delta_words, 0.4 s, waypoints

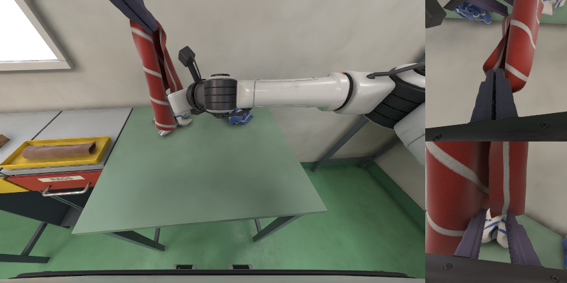R -125 255 431, -54 44 72, 80 0 60, 32. L -137 55 389, 20 64 74, -95 32 -3, 2. Base. Head 0 48. Camera 1313, 0 74 67, 100 0 0

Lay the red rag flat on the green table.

R left 10 up 2 away 6 cw 21 L right 0 tipaway 0 close 2 B500500500
